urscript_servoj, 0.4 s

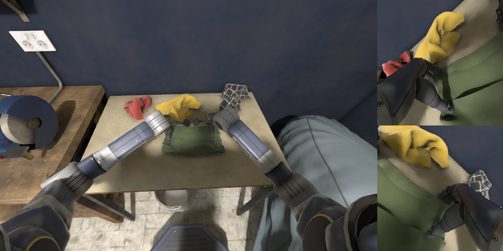R joints 35 41 -66 89 16 -73 36, 567 -139 814, 1 -1 -100, 100 1 1, 90, tips 15 -10 124, 21 94 126, 4 97 125, -12 91 122, -28 92 108. L joints 26 50 -77 86 18 -74 55, 565 68 815, 3 0 -100, -100 0 -3, 93, tips 15 10 124, 20 -93 128, 4 -102 126, -13 -96 121, -28 -97 106. Torso joints 545. Base. Head -3 50. Camera 109 -4 1402, 64 -3 -77, -5 -100 0
servoj([0.6032, 0.7069, -1.1559, 1.5452, 0.2747, -1.2772, 0.6258]) # right
rq_move(16) # right
set_thumb([0.015, -0.010, 0.124]) # right
set_index([0.021, 0.094, 0.126]) # right
set_middle([0.004, 0.097, 0.125]) # right
set_ring([-0.012, 0.091, 0.122]) # right
set_little([-0.028, 0.092, 0.108]) # right
servoj([0.4543, 0.8744, -1.3466, 1.4974, 0.3126, -1.2855, 0.9578]) # left
rq_move(9) # left
set_thumb([0.015, 0.010, 0.124]) # left
set_index([0.020, -0.093, 0.128]) # left
set_middle([0.004, -0.102, 0.126]) # left
set_ring([-0.013, -0.096, 0.121]) # left
set_little([-0.028, -0.097, 0.106]) # left
set_torso([0.545])
set_base([0.000, 0.000, 0.0000])
set_head([-0.0543, 0.8716])

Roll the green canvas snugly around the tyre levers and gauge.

servoj([0.6004, 0.7077, -1.1550, 1.5365, 0.2717, -1.2670, 0.6259]) # right
rq_move(1) # right
set_thumb([0.015, -0.008, 0.124]) # right
set_index([0.021, 0.103, 0.126]) # right
set_middle([0.004, 0.105, 0.125]) # right
set_ring([-0.012, 0.104, 0.122]) # right
set_little([-0.028, 0.102, 0.104]) # right
servoj([0.4498, 0.8746, -1.3460, 1.4844, 0.3111, -1.2764, 0.9572]) # left
rq_move(17) # left
set_thumb([0.015, 0.006, 0.124]) # left
set_index([0.021, -0.098, 0.126]) # left
set_base([0.000, 0.000, 0.0001])
